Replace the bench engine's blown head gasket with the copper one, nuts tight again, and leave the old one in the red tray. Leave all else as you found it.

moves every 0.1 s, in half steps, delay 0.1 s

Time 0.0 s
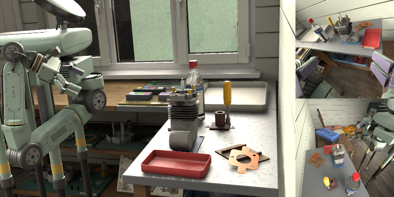C515 R436564556582554519501532405120e381621540

hold
R500494500
R500480500e500480500
R500464500e500464500
R500452500e500452498
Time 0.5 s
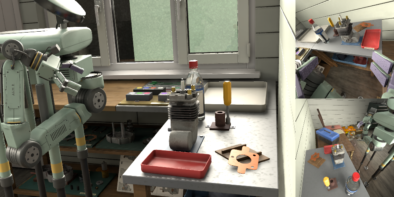C515 R436560556582554519501532405120e381617540

R500452500e499452496
R500458500e500458498
R500464500e500464502
R500474500e501476506
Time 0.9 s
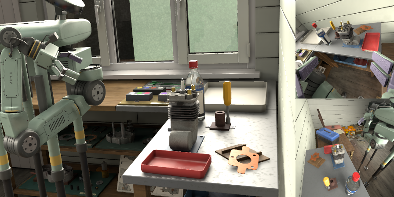C515 R436552556582554519501532405120e381609539

hold
hold
hold
hold
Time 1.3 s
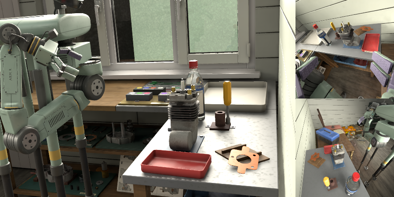C515 R436549556582554519501532405120e381606540

hold
R500500500 B500500498
B502500490
B504501477
B507502462
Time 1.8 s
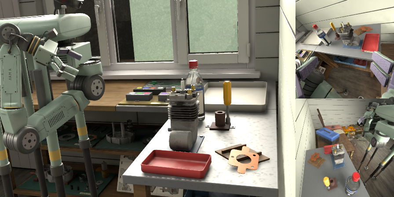C515 R436549555582554518500532405120e381606540

B509503450
B510503440
B511502432
B513502427
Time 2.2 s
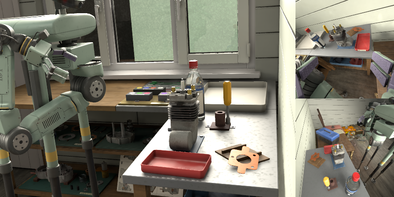C515 R430549548584554507487532406120e373606540

B513503426
B513503427
B512503430
B511503435
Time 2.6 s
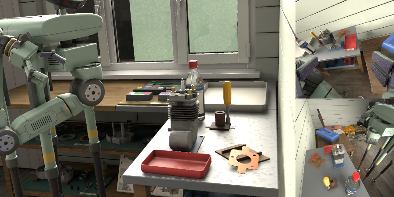C515 R419549538583554489468532411120e362606542

B510502444
B508502456
B505501469
B502501483
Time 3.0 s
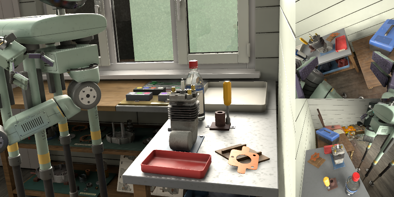C515 R409549532580554476453532417120e353606546

hold
hold
hold
hold
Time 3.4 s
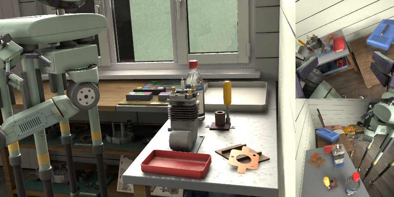C515 R407549531580554473451532419120e352606547

R511498490514504498460
R525496480532508495460
R541492467550514496460
R555490461562520496460e489452496
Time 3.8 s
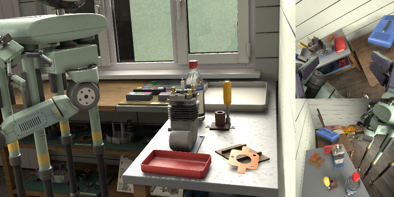C515 R409549529580556477449541424114e352605546

R570490459573526501460e489438492
R580492457580532504460e492424487
R585494460578536510460e494414487
R590496466577538514460e500404484
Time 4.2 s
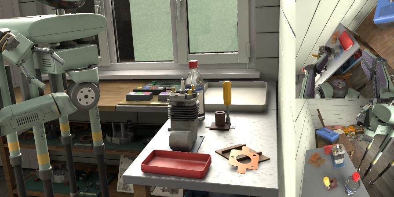C515 R423547521576564494438570463079e350592543

R593496473574542519464e507394483
R598498477572546523500e515388481
R597500485567548526500e526380484
R598502491563550531500e536374486
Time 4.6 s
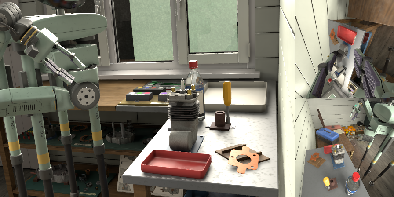C515 R443546515567574511426564522042e352570539

R601504498558552534500e552390468
R602506504554556536500e571424436
R601508511549558539500e582450418
R597508515545560540500e589460419
